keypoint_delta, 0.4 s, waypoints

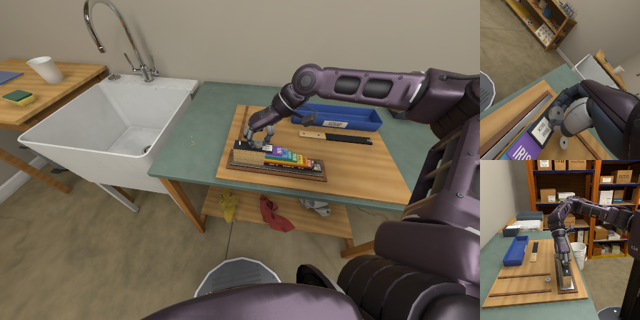R 56 346 338, 0 100 0, -100 0 -3, 19, tips 12 24 104, 20 56 105, 5 56 104, -8 35 48, -18 35 43. Base. Camera 1304, 0 79 62, 100 0 0

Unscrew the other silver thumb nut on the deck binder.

R499500499477500516521499483t501514496i499493498m500496498r500500500l500500500 B500500500
